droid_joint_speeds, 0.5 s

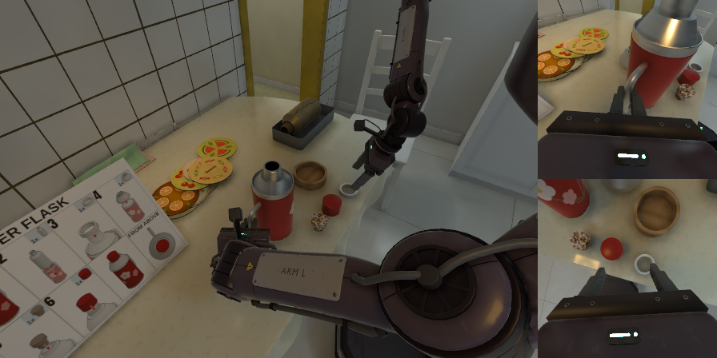R joints 64 57 -131 121 -9 -57 -59, 303 -209 126, 39 -3 -92, -6 -100 1, 80. L joints 49 18 -83 37 -31 41 -156, 570 16 127, 13 -87 -47, -99 -14 0, 11. Torso joints 908. Base. Camera 415 413 689, 17 -70 -70, -98 -20 -4

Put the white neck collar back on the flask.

[-0.55, 0.11, 0.25, -0.32, 0.51, 0.19, -0.41, 0.28, 0.00, -0.01, -0.01, -0.02, 0.00, 0.01, 0.00, 1.00, 0.001, 0.000, 0.000, 0.000]
